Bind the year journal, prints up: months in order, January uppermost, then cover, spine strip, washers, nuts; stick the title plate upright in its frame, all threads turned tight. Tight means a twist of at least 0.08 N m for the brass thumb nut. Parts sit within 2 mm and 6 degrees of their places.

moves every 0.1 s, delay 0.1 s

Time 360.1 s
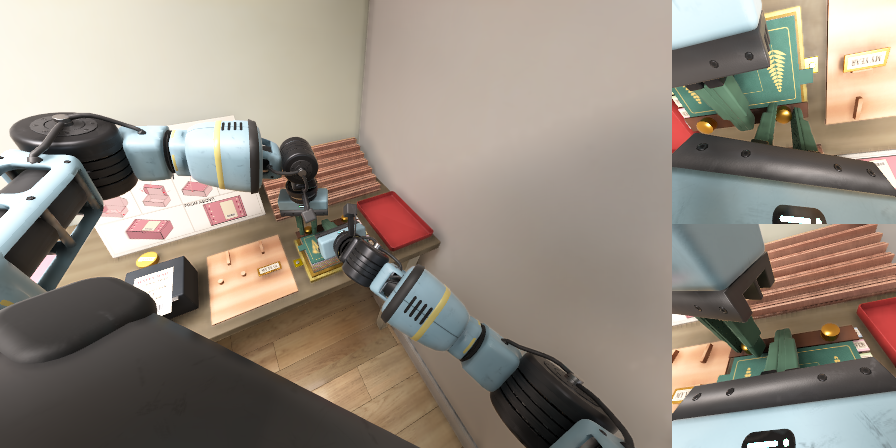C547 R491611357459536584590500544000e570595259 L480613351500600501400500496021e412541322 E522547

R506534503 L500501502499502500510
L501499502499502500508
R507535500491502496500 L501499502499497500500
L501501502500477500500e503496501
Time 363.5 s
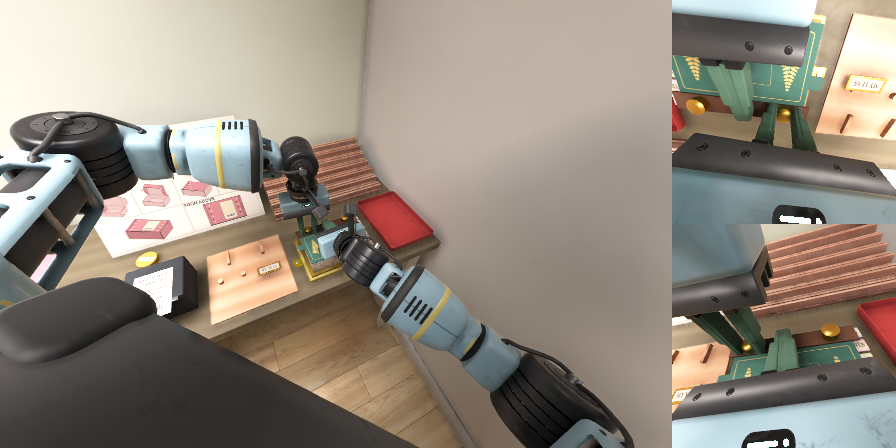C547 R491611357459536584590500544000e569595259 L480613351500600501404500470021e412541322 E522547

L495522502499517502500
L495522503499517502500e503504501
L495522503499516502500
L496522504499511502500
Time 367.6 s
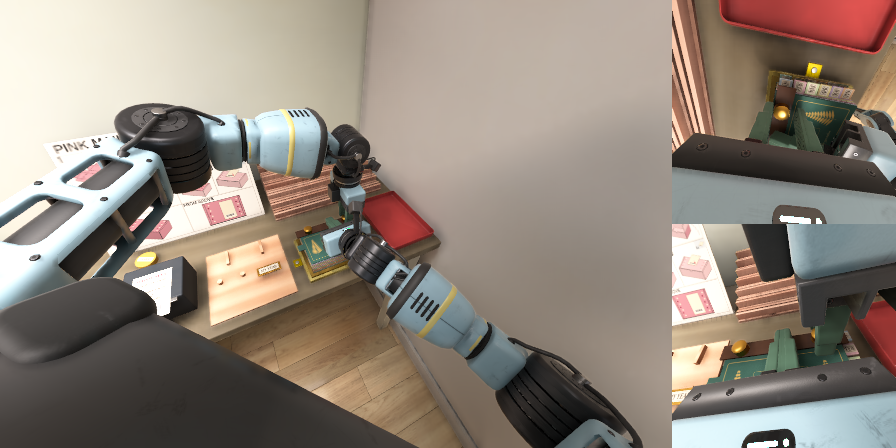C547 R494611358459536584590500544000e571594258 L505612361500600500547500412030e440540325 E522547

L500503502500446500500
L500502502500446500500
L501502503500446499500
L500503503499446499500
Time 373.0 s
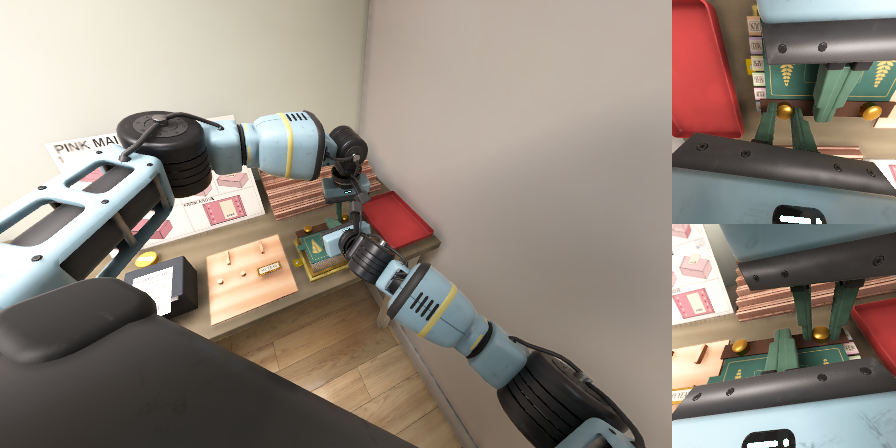C547 R494611358459536584590500544000e572593259 L505613364501600503401502484021e440542325 E522547

L496524497497512503500
hold
hold
L498512498498503502500
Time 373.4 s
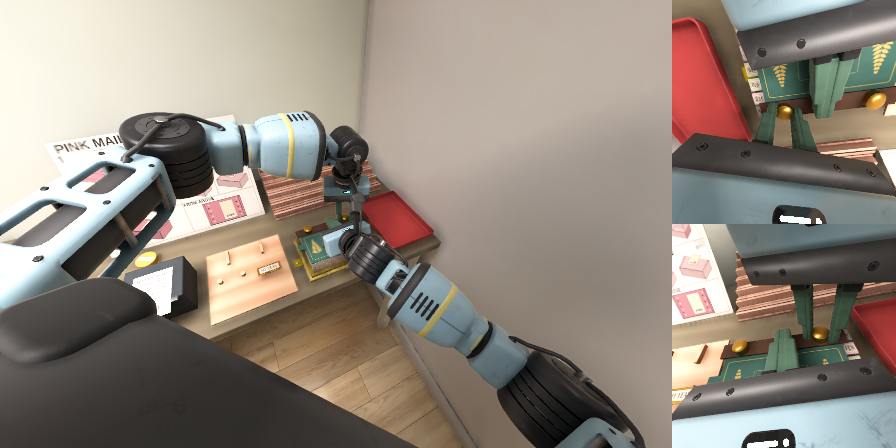C547 R494611358459536584590500544000e572593259 L505613363500600502400501496021e440543325 E522547

R506535501 L501502498498503501510
R506535501491502496500 L501500497498502500508
R506536499 L501500499499498500500
L500501502499478500500
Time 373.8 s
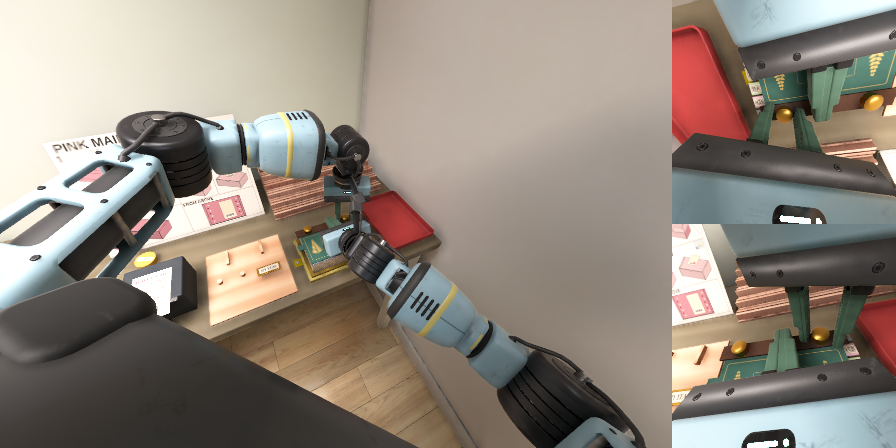C547 R494610358459536584590500544000e572593259 L505612361501600501400501496029e440542325 E522547

L500502503499457500500
L500503503499447500500e502496500
R506536500 L500503503500448500500
L500503503500467500500
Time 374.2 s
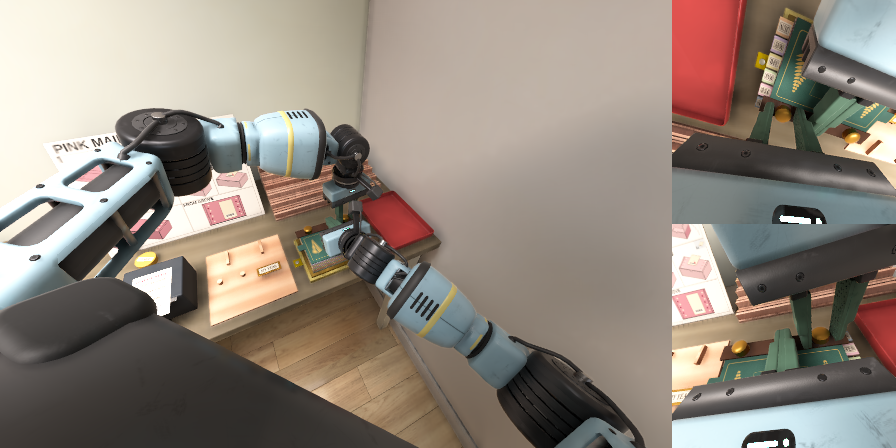C547 R494610358459536584590500544000e572593259 L505612361500600500421500438029e440541325 E522547

hold
hold
L500502503499500500471
hold
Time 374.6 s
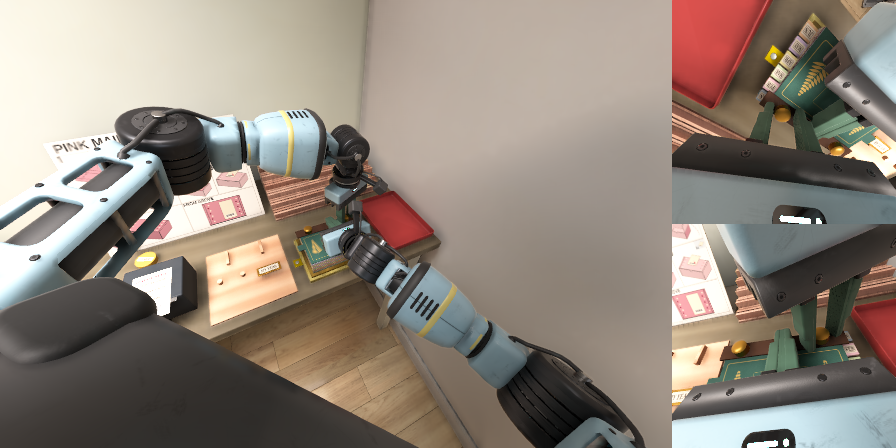C547 R494610358459536584590500544000e572593259 L505612361500600500434501425029e440541325 E522547

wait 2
L500503502
L500505502
L500507501
L499511501500500501500
L498516501
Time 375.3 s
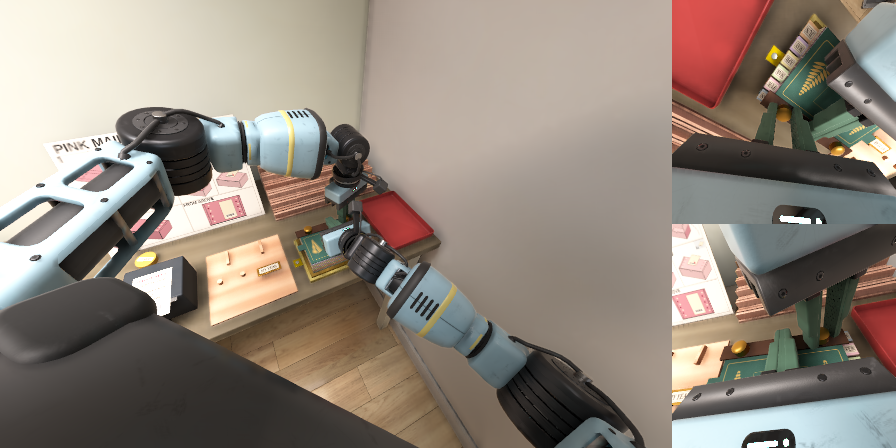C547 R494610358459536584590500544000e572593259 L506612362500600501435501424020e440541325 E522547

L496522500498500502500
L495527500498501502500
L495527500498506502500
L495527500497511502500
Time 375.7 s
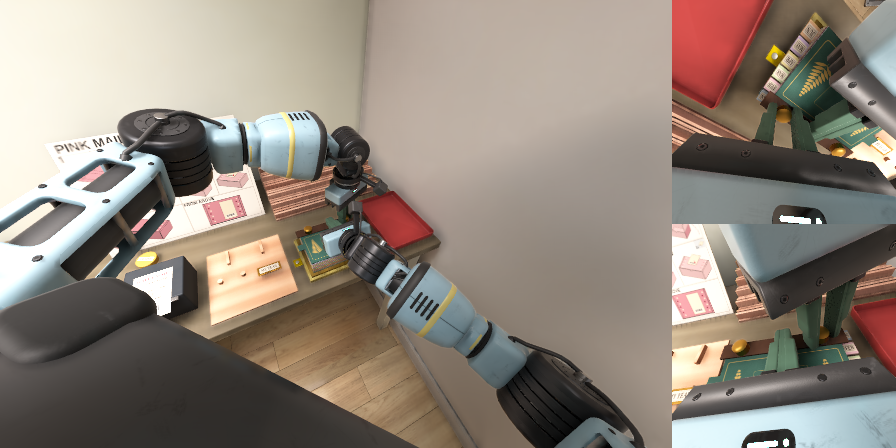C547 R494611359459536584590500544000e572594259 L506613363501600503434502425021e440542326 E522547

L495527500496514503500
L496527499496515503500
L496527499496516503500
L496527499496516503500
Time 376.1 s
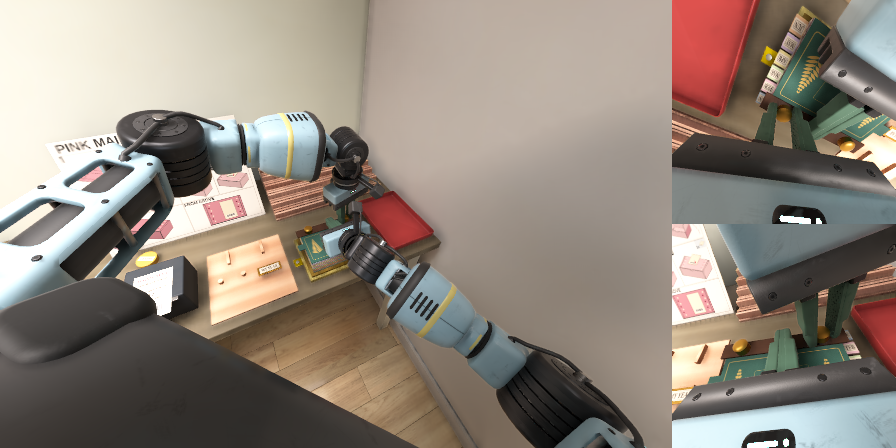C547 R494611359459536584590500544000e572594259 L505613363501600503423502437020e440542326 E522547

L496527499497516503500
L497527498497516503500
L497527498497516503500
L497527498496516504500
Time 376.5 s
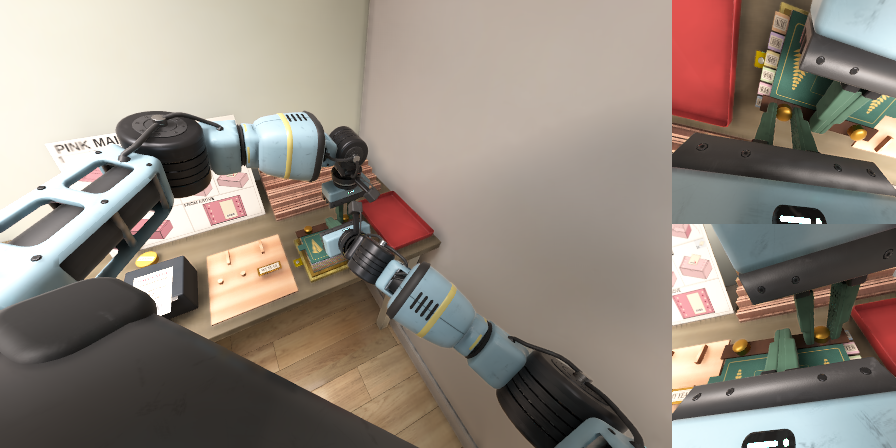C547 R494611359459536584590500544000e572594259 L505612363501600503411502454021e440542326 E522547

L497527498496516504500
L497527497497516503500
L497527497497516503500
L497527497496516503500
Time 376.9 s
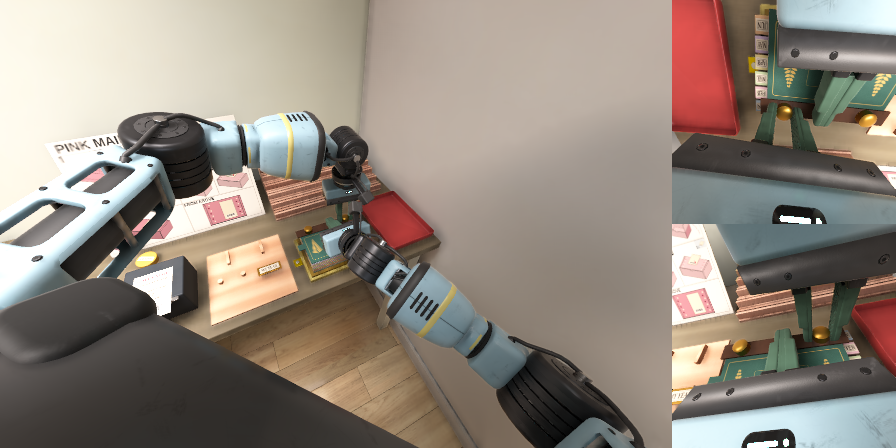C547 R494611359459536584590500544000e572593259 L505612363501600503403502476021e440543325 E522547

L497527496496516503500
L497526496496515503500
L497526497497511503500
hold
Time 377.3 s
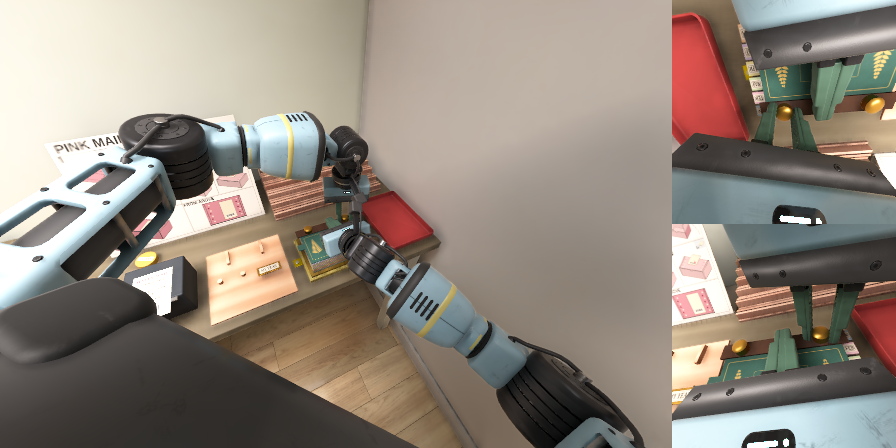C547 R494611359459536584590500544000e572593259 L505613363501600501400501493021e440543325 E522547

L497526497
hold
L497524497498502502500
L499513498498502501500
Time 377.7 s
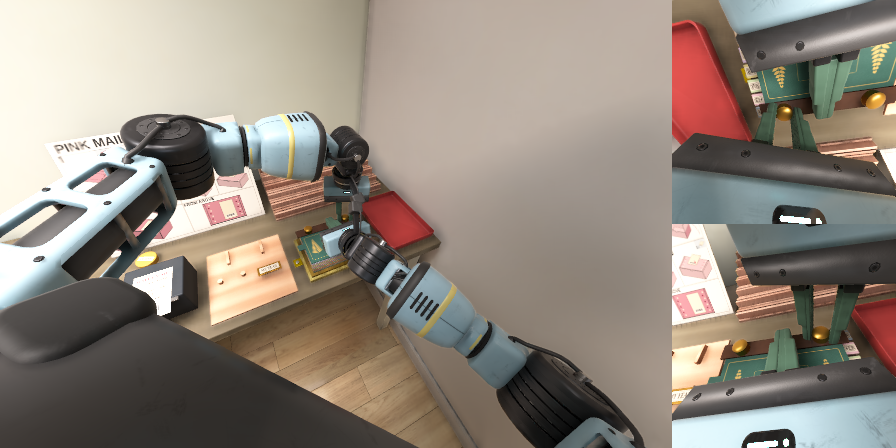C547 R494611359459536584590500544000e572593259 L505613363500600501400500497021e440543325 E522547

L501502498498501500510
L501500499498501500508e501495500
L501500500
hold
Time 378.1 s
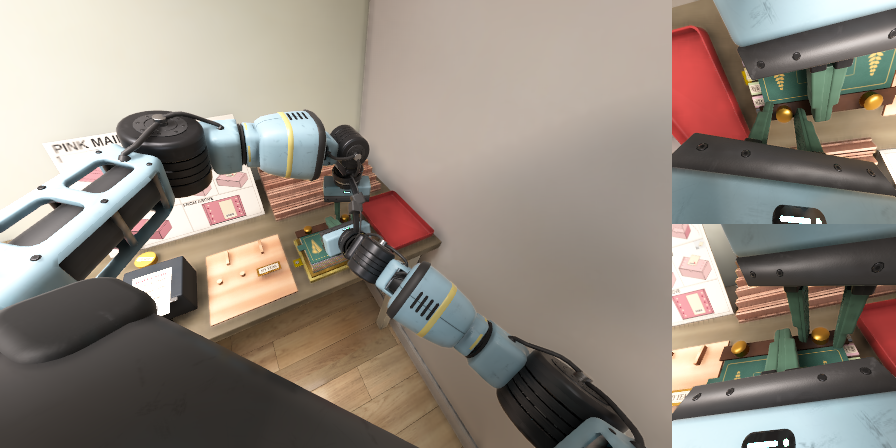C547 R494610358459536584590500544000e572593259 L505612362500600500400500498029e440542325 E522547

L500503503500497500500
L500503503500477500500
L500503503499456500500
L500503503499447500500
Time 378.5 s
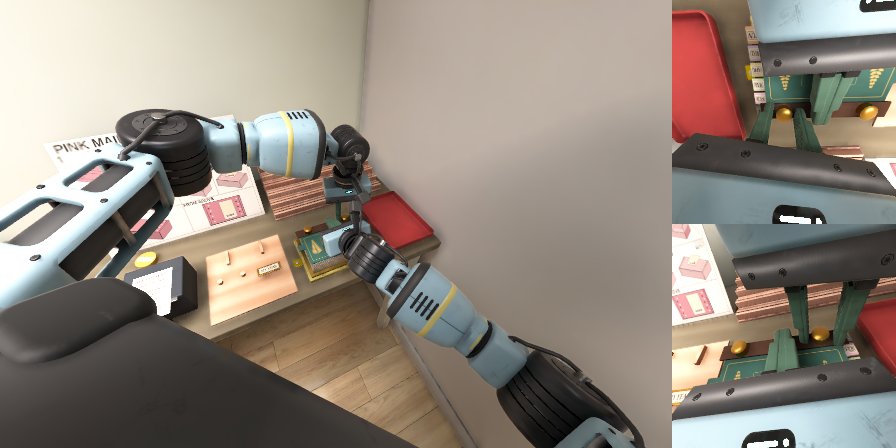C547 R494611358459536584590500544000e572593259 L506612361500600501403500474029e440541325 E522547

L500503503500448500500
L500503502500467500500
hold
L500503503
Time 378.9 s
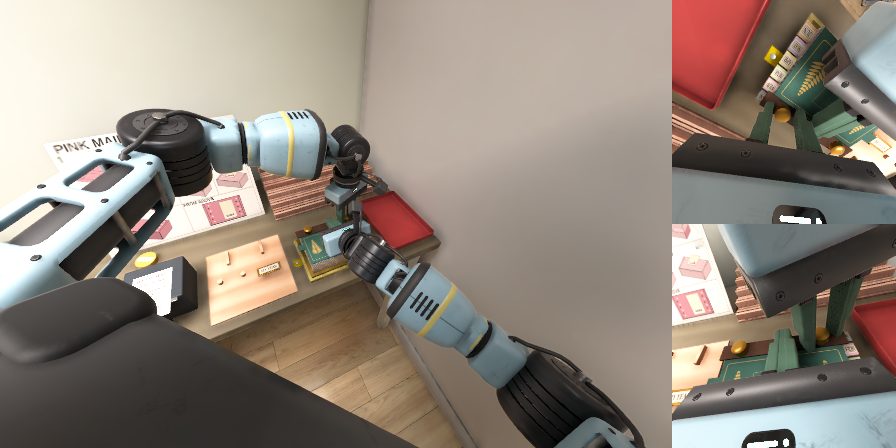C547 R494611358459536584590500544000e572593259 L505612361500600501434500425029e440541325 E522547

L500503503499500500471
hold
hold
hold
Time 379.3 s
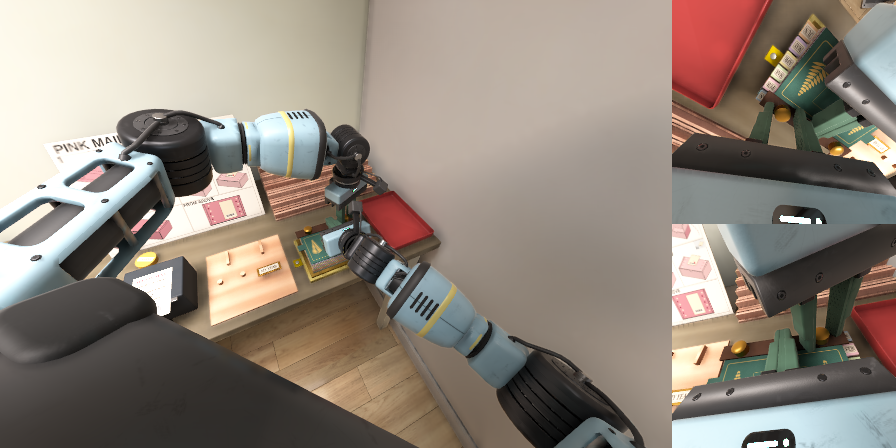C547 R494611358459536584590500544000e572593259 L505612361500600500435500424029e440541325 E522547

hold
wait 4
L499505502
L499507502
L498511502
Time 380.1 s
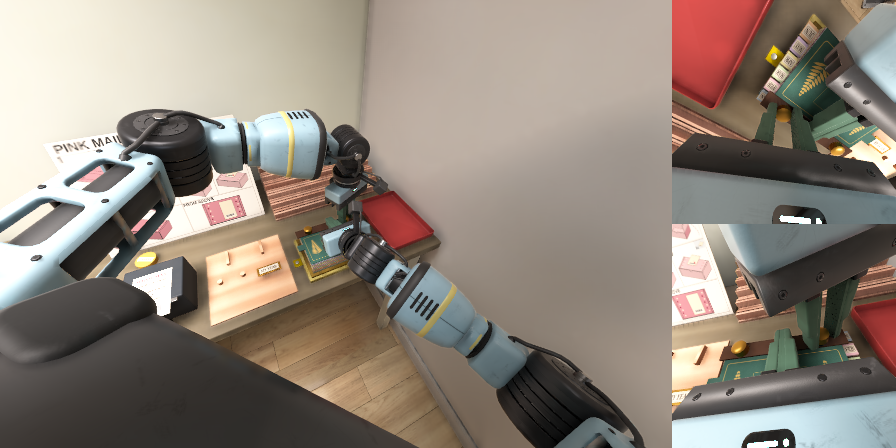C547 R494611358459536584590500544000e571593259 L506612362500600500435500424021e440542325 E522547

L497516501499500501500
L496523501499500502500
L495528500498501502500
L495528500498506502500
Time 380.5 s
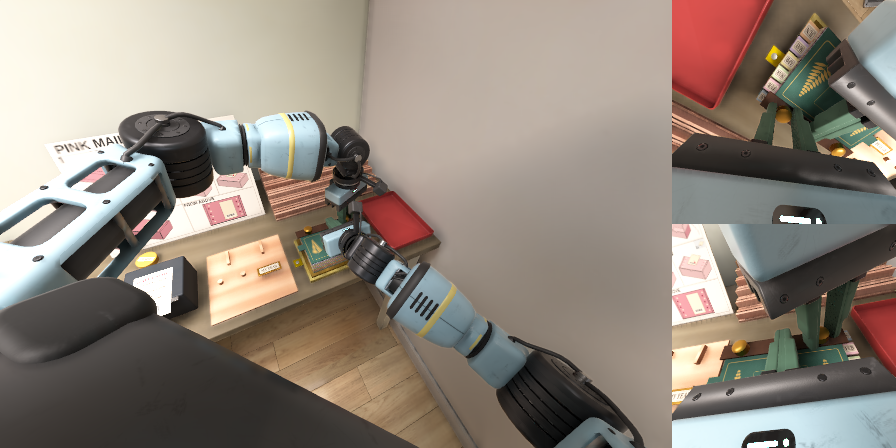C547 R494611359459536584590500544000e572594259 L506613362500600501435501424021e440542325 E522547

L495528500497511502500
L495528500498514502500e502508500
L495528501498516502500
L494528501499517502500
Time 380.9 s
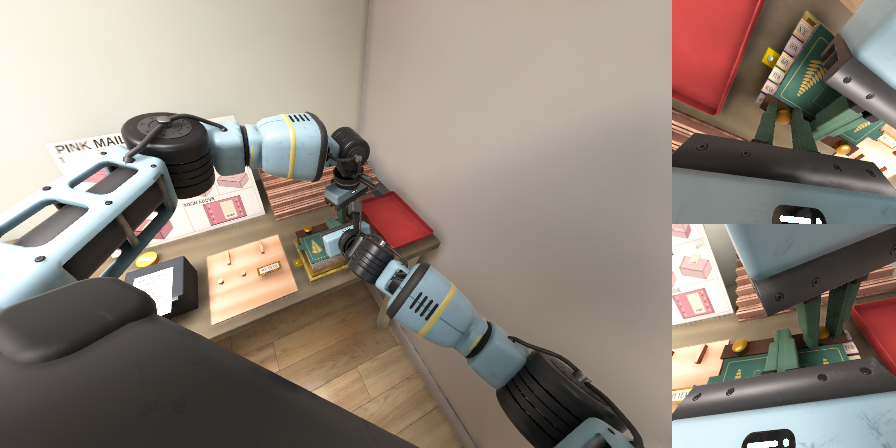C547 R494611359459536584590500544000e571594259 L506613362500600500427500432021e441542326 E522547

L494528501499517502500
L494528502499517502500
L494528502499517502500
L494528503499516502500
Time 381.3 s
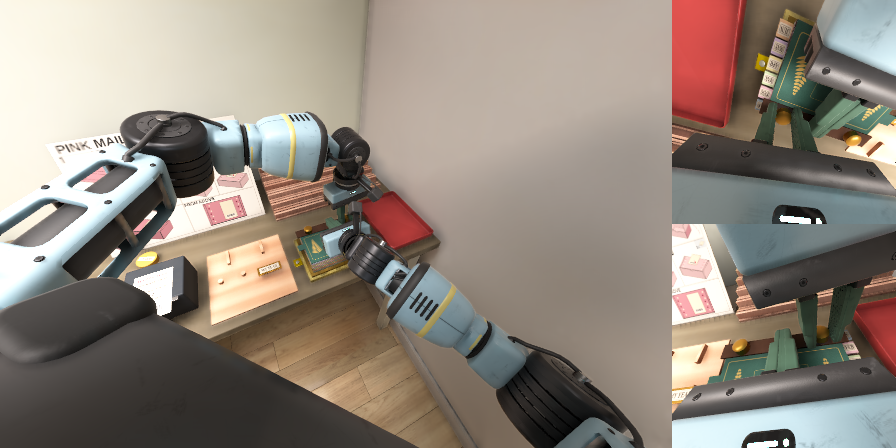C547 R494611359459536584590500544000e571594260 L506613362501600500414501449021e441542326 E522547

L494528503499516502500
L494528504499517502500
L494528504499518502500
L494528505500517502500
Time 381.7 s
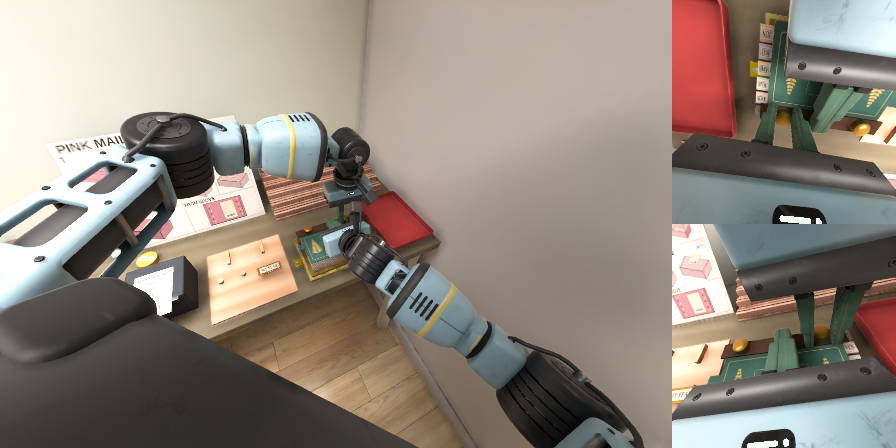C547 R494611359459536584590500544000e572594260 L506613362500600500405500468021e441543326 E522547

L494528505500517502500
L495528505500518502500
L495528506500517502500
L495528507500511502500
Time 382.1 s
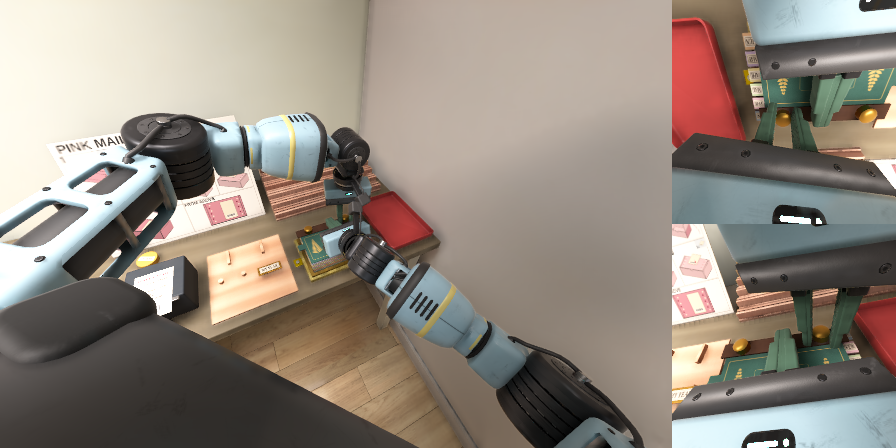C547 R494611359459536584590500544000e572594260 L506613361500600499401500488021e441543326 E522547

hold
hold
L498514507501503501500
L500502508501503500510
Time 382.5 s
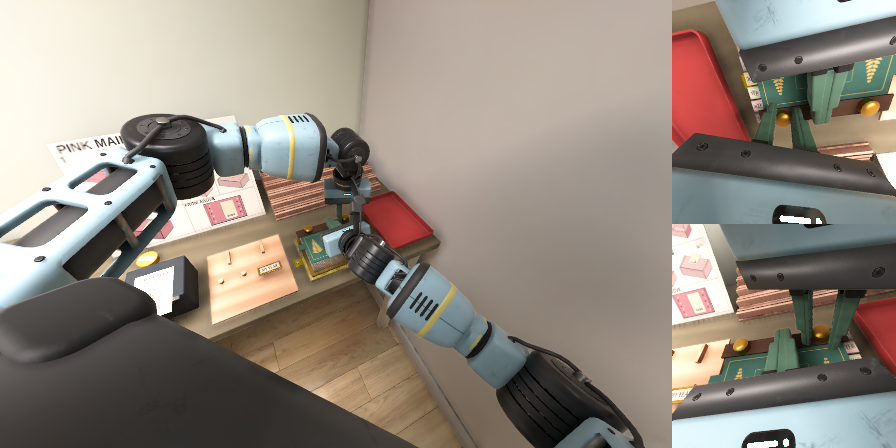C547 R494611359459536584590500544000e572594260 L506613361500600499400500496021e440543326 E522547

L501500508500502500508
L501499508501502500500
hold
hold
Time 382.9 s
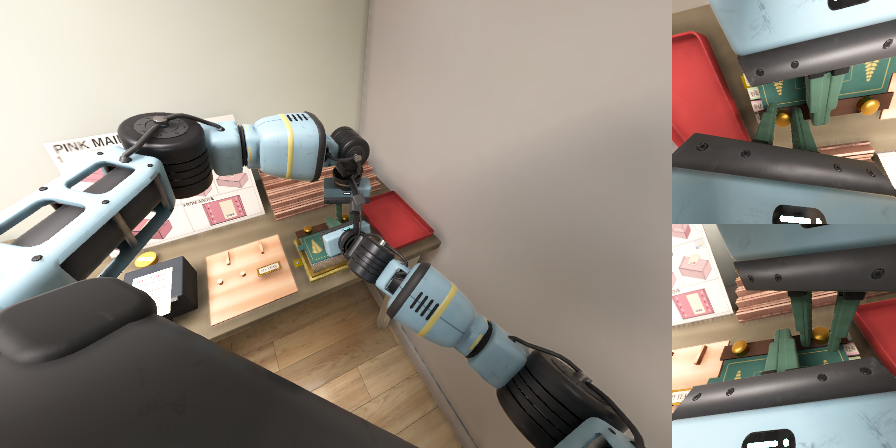C547 R494611358459536584590500544000e572593259 L506612361500600499400500497026e440542325 E522547

hold
L500503503500496500500
L500503503500477500500
L500503503500456500500e501496500
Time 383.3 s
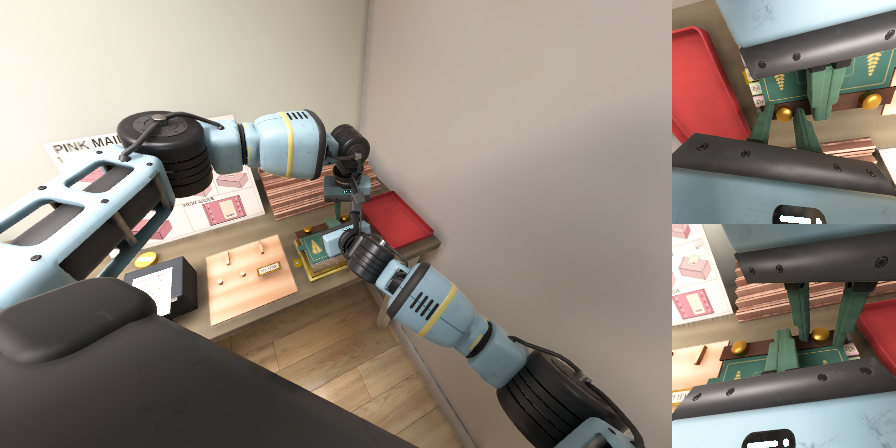C547 R494611358459536584590500544000e572593259 L506612362500600500400500496029e440542325 E522547

L500504502499446500500
L500503502499449500500
L500503503500468500500
L500503503500488500500
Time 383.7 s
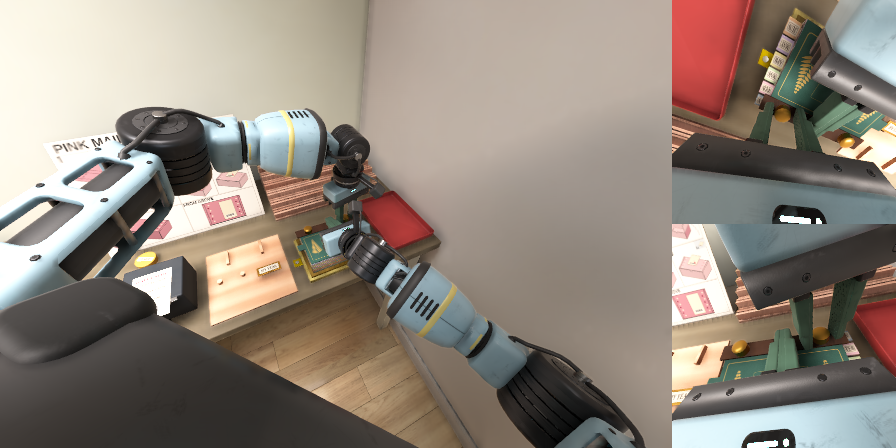C547 R494610358459536584590500544000e572593259 L505612361500600500427500432029e440541325 E522547

hold
L500503502499500500471
hold
hold
hold
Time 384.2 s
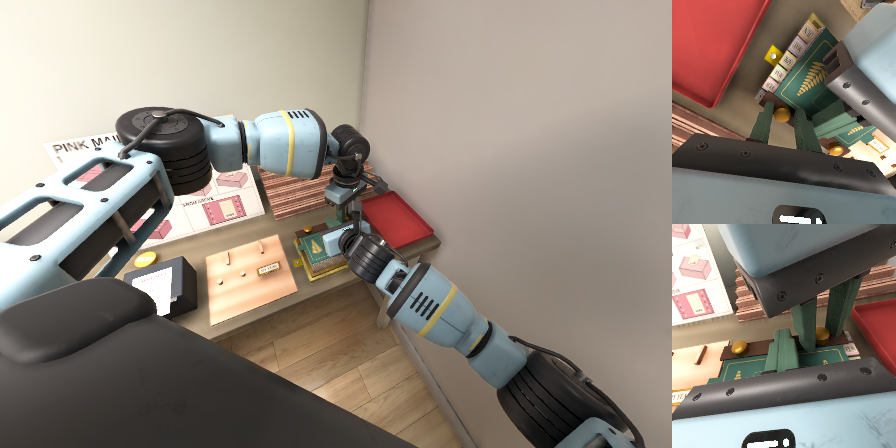C547 R494610358459536584590500544000e572593259 L505612361500600500435500424029e440541325 E522547

hold
hold
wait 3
L499504502
L499507502
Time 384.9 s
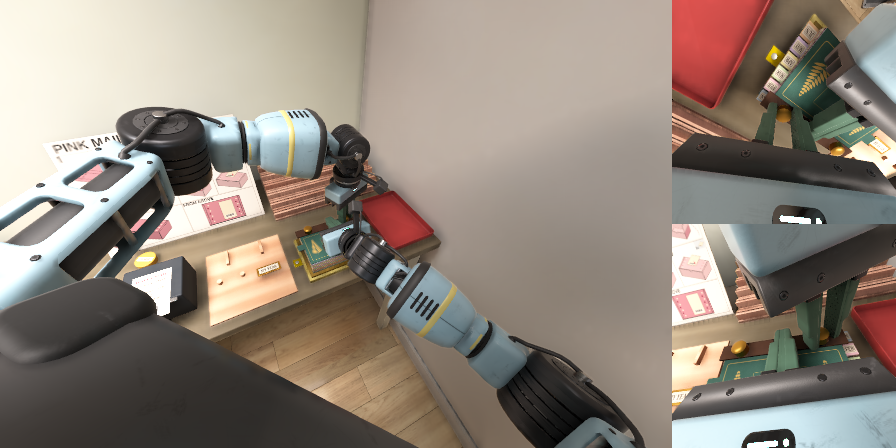C547 R494610358459536584590500544000e571593259 L506612362500600500435500424021e440541325 E522547

L498511501
L497515501
L495522501499501502500
L494528500
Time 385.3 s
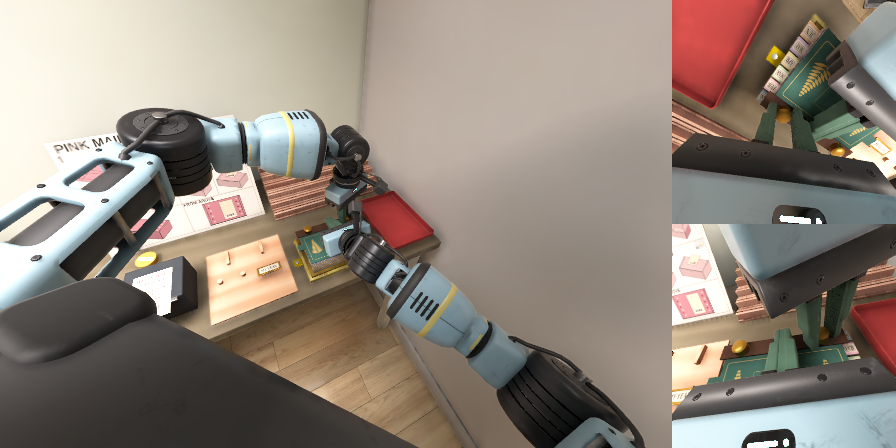C547 R494611358459536584590500544000e572593259 L506612362501600501435501424021e440541325 E522547

L494528500498506503500
L494528500497512503500
L494528500496515503500
L494528500496516503500
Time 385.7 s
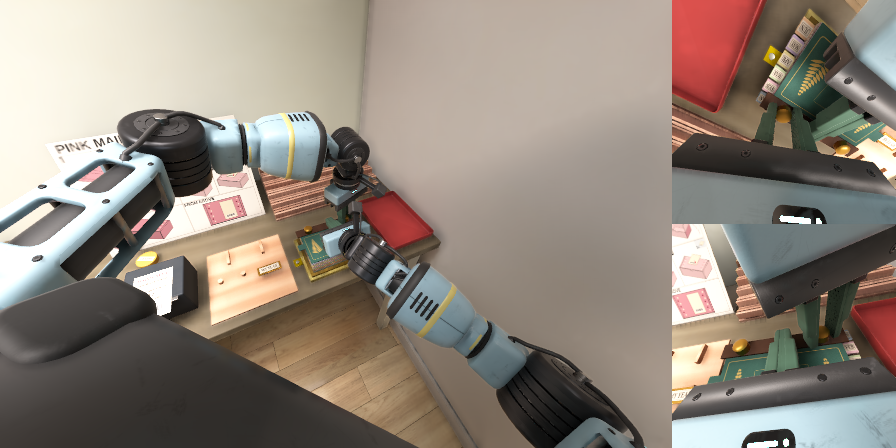C547 R494611359459536584590500544000e572594259 L506613363500600503427502431021e440542326 E522547

L494528500496515503500
L495528499496515503500
L495528500498515502500
L495528500499516502500
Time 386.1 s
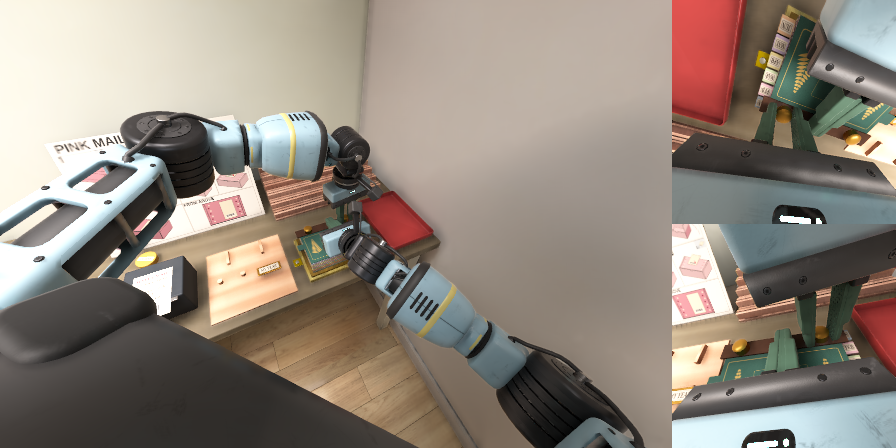C547 R494611359459536584590500544000e571594259 L505613362500600501415500447021e441542326 E522547

L494528501499516502500
L494528501499517502500
L494528502499517502500
L494528502499516502500e502508500
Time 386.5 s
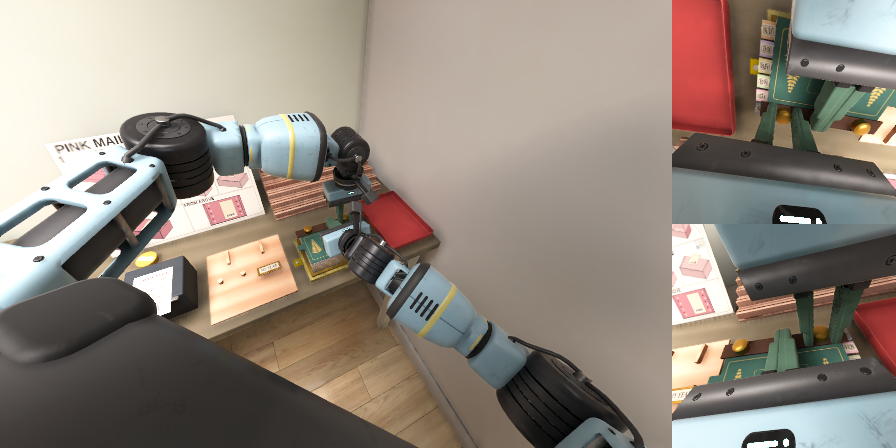C547 R494611359459536584590500544000e571594260 L506613362500600501406500466021e440543326 E522547

L494528503499516502500
L494528503499516502500
L494528504499517502500
L494528504499516502500
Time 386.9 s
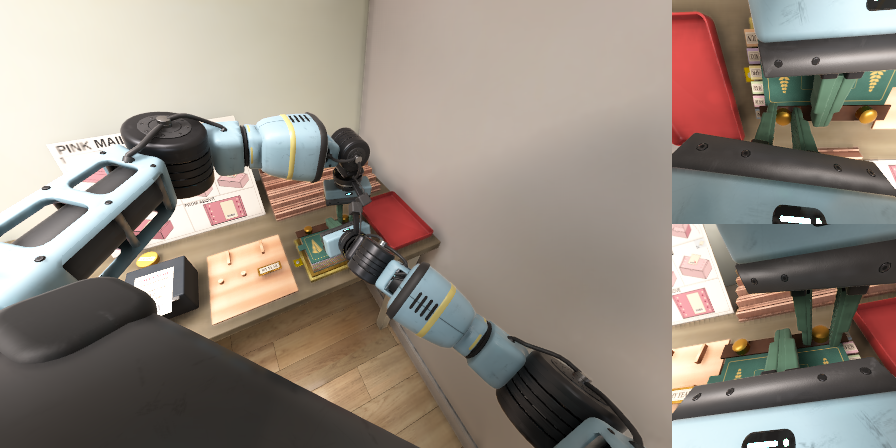C547 R494611359459536584590500544000e571594260 L506613362500600500401500485021e441542326 E522547

L494528505499511502500
hold
L495528505
hold
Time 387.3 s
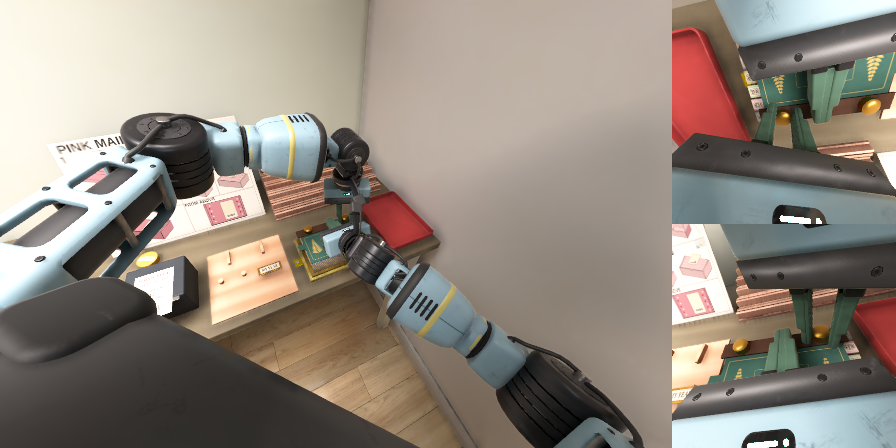C547 R494611359459536584590500544000e572594260 L505613362500600500400500496021e440543326 E522547

L496525505
L498514505500502501500
L500502506500502500510
L501500506500502500508
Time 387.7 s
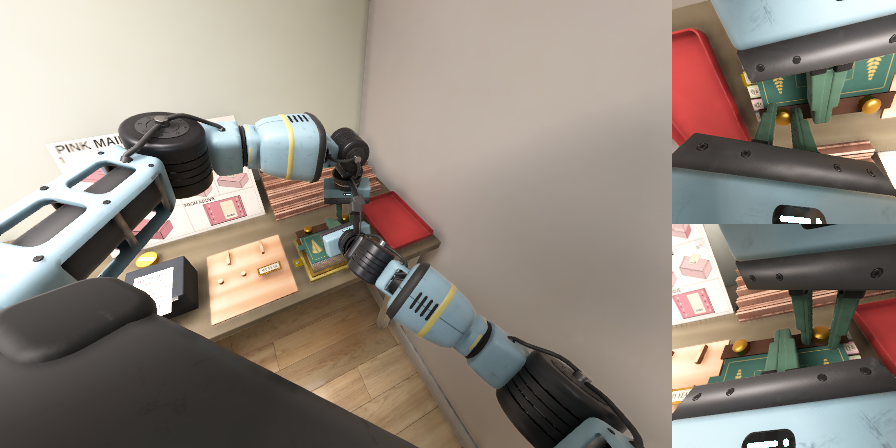C547 R494611359459536584590500544000e571593259 L505613361500600500400500497021e440542325 E522547

L501500506
hold
L500502502500496500500
L500503502499477500500
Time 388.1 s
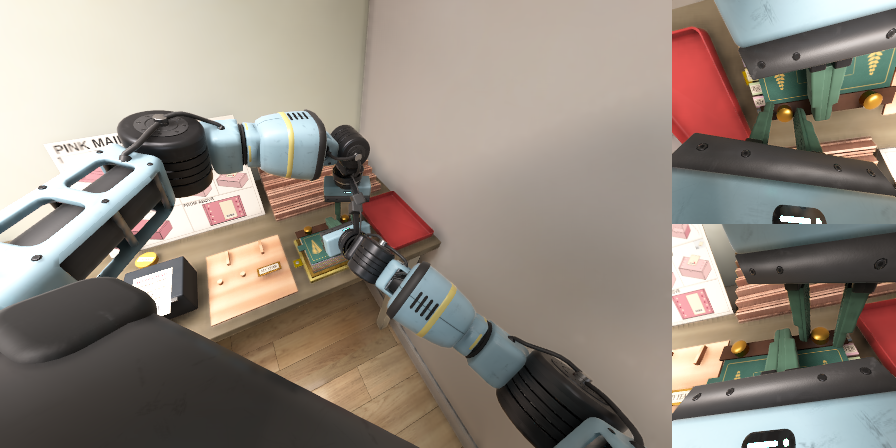C547 R494611358459536584590500544000e571593259 L506612362500600501400500497029e440542325 E522547

L500503503499456500500
L500503503500447500500e501496500
L500503503500449500500
L500503502499467500500
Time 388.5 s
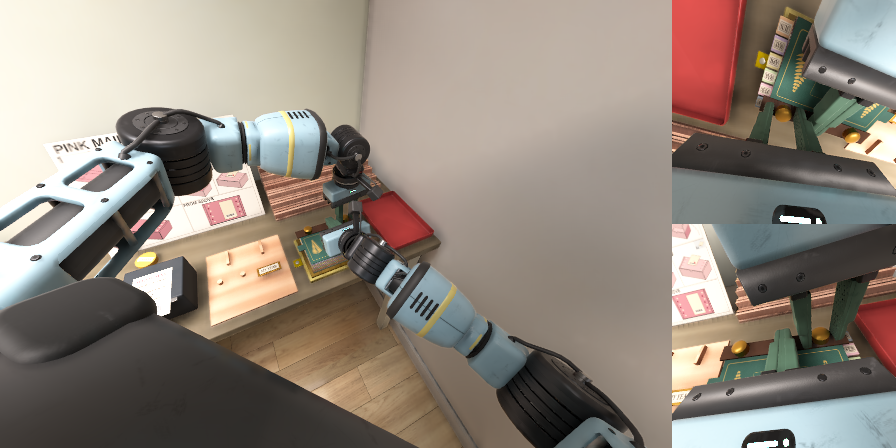C547 R494610358459536584590500544000e571593259 L505612362500600501421500439029e440541325 E522547

hold
hold
L500503503500500500471
hold
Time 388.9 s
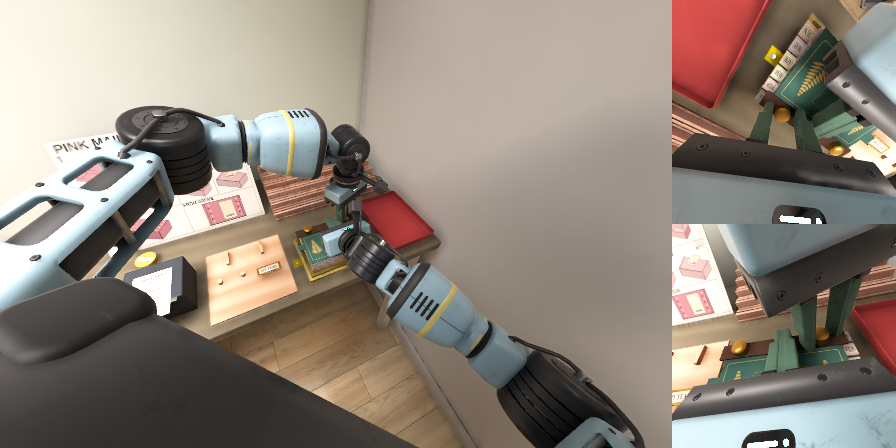C547 R494610358459536584590500544000e572593259 L505612361500600500435500424027e440540325 E522547

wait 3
L499505502
L499507502
L498511502
L496516502499500501500
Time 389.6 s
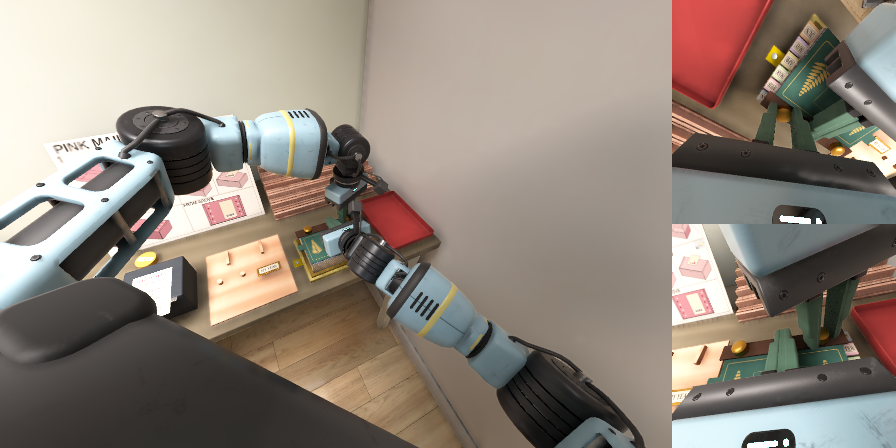C547 R494611358459536584590500544000e572593259 L506612362500600501435501424020e440541325 E522547

L494523501499501502500
L492528501498502503500
L492529501498506503500
L492529501498511503500
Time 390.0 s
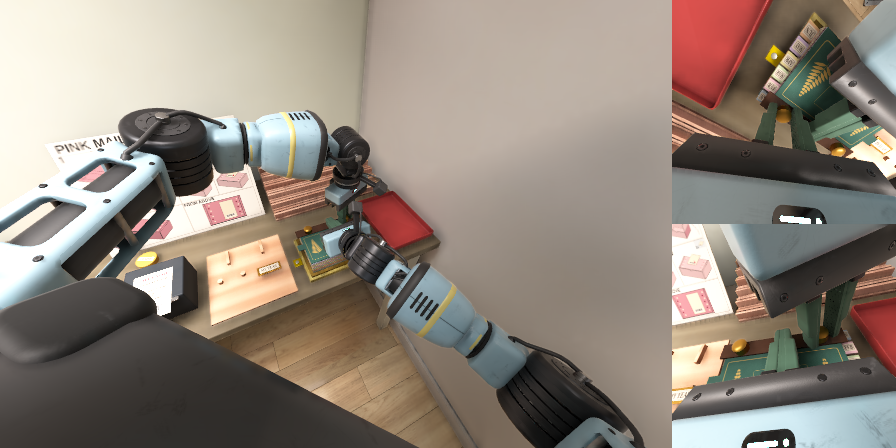C547 R494611359459536584590500544000e571594260 L505612363500600501433501426020e441541326 E522547

L492529501498515502500
L493529501497516503500
L493529500496515504500
L493529500496515504500
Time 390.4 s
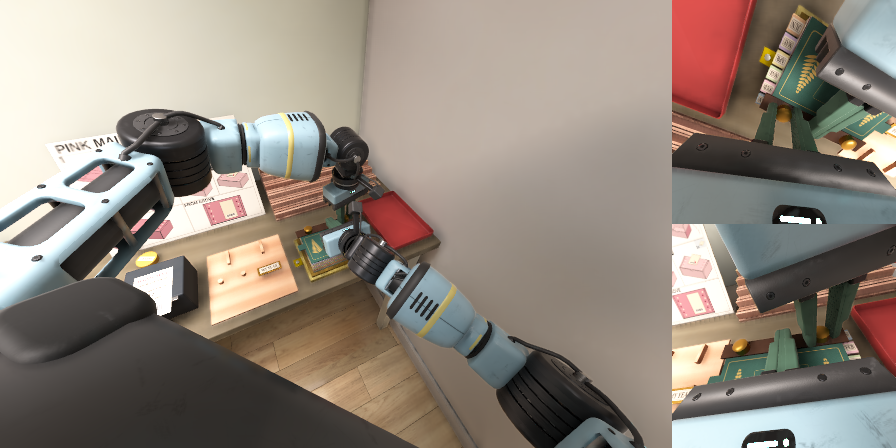C547 R494611359459536584590500544000e572594260 L505613363500600503421502439021e440542326 E522547

L493529500496516503500
L494529500497516503500
L494528500497515503500
L493528500498516502500
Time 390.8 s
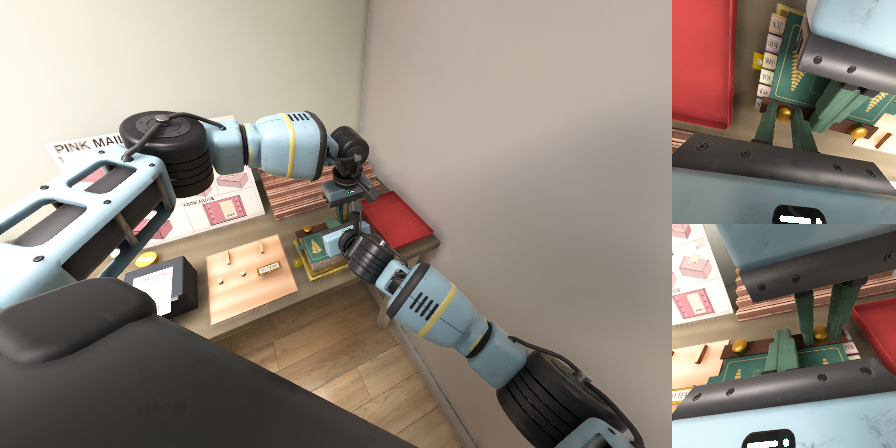C547 R494611359459536584590500544000e571594259 L505613363500600501409500458021e440542326 E522547

L493528500499517503500
L493528501499517503500
L493528501499517503500
L493528502499517503500
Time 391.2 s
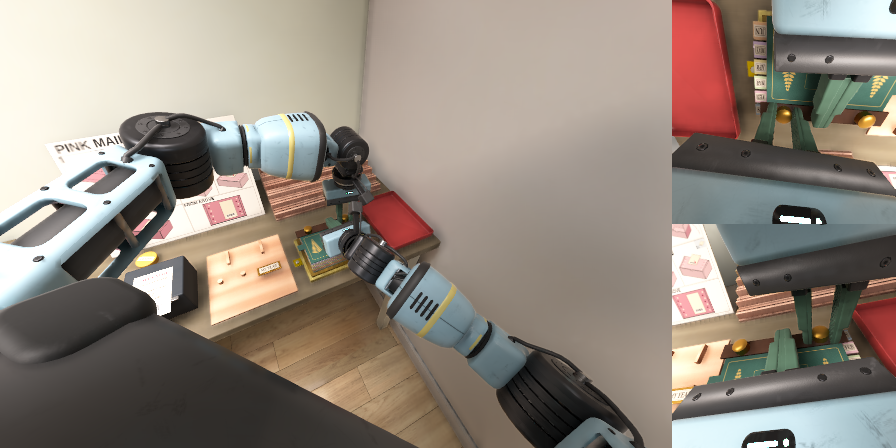C547 R494611359459536584590500544000e571594260 L505613362500600501403500476021e440543326 E522547

L493528502499517503500
L493528503499516503500
L493528503499511503500
hold
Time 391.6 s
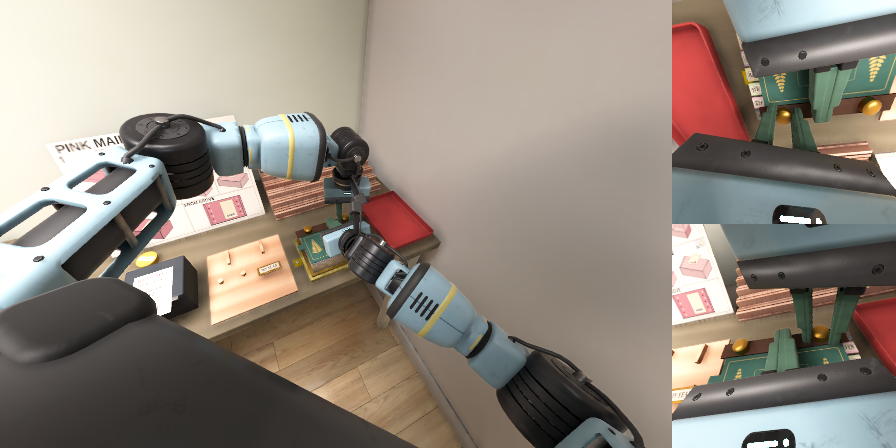C547 R494611359459536584590500544000e572594260 L505613362500600500400500495021e440543326 E522547

hold
L497514504499502501500e501500500
L500502504499502500510
L501500504499502500508
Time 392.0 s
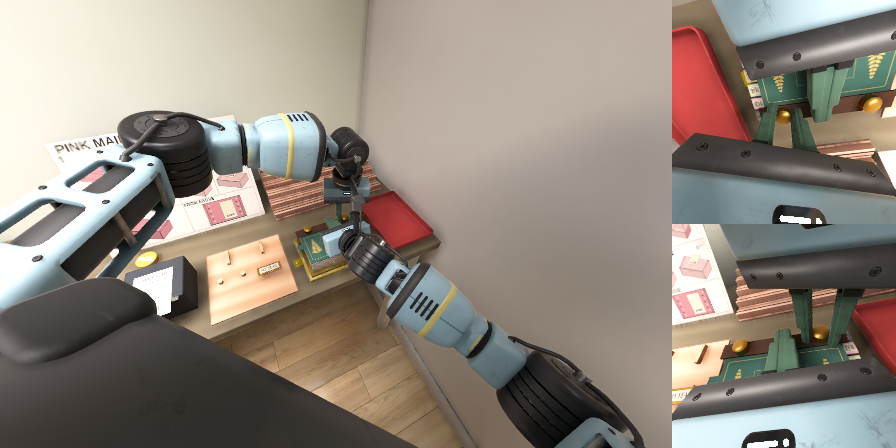C547 R494610358459536584590500544000e571593259 L505612361500600500400500497028e440541325 E522547

L501500503
hold
L500502503500497500500
L500503503500477500500
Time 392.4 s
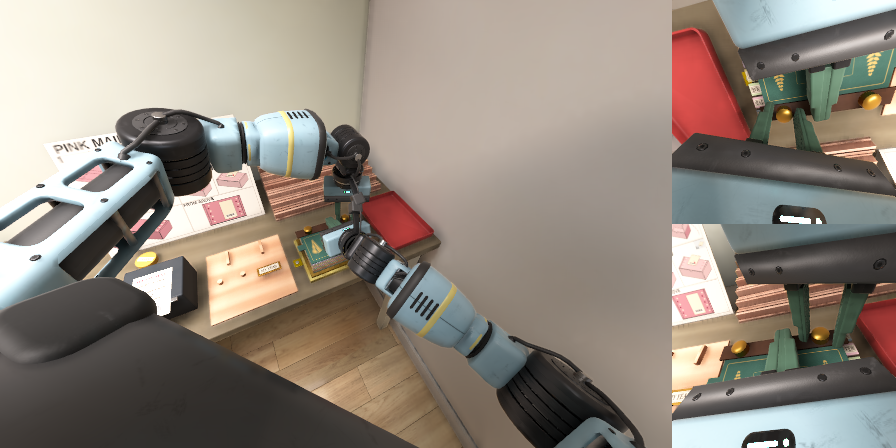C547 R494611358459536584590500544000e572593259 L505612361500600500400500497029e440541325 E522547

L500503503500456500500
L500503503499446500500
L500503503499448500500
L500503502500467500500
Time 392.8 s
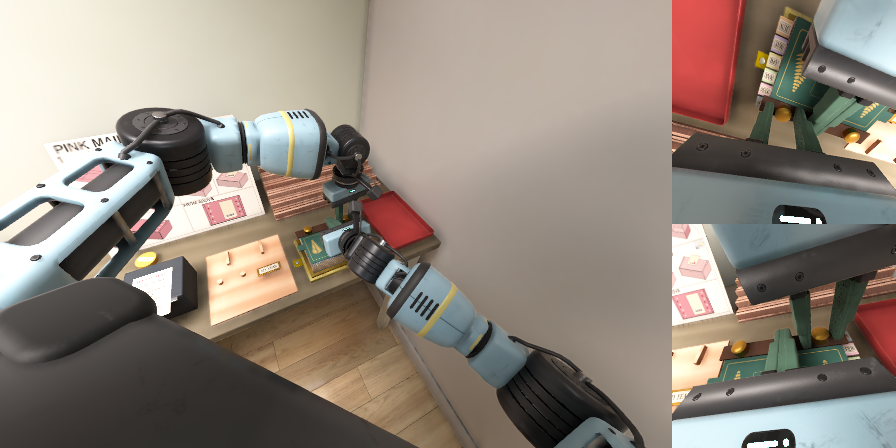C547 R494611358459536584590500544000e572593259 L505612362500600500421500438029e440541325 E522547

hold
hold
L501503503499500500471
hold
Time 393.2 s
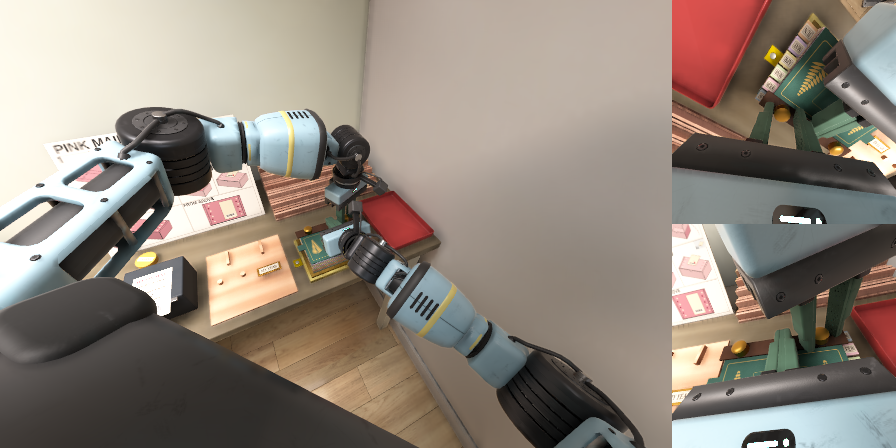C547 R494611358459536584590500544000e572593259 L505612361500600501435500424028e440541325 E522547

L500503502
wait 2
L500505502
L499507502
L497511502
L495516502499501501500
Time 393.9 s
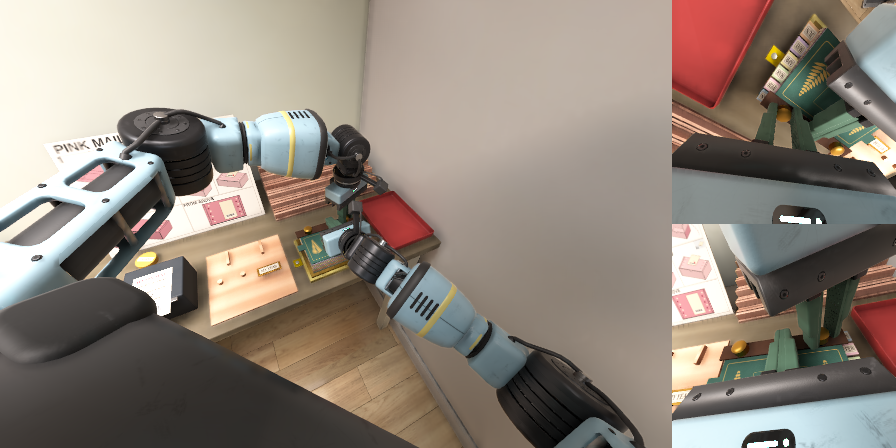C547 R494611358459536584590500544000e572593259 L506612362500600500435500424020e441541325 E522547

L493524501499500502500
L491530501498501503500e502509500
L491530501498506503500
L491530501498511503500
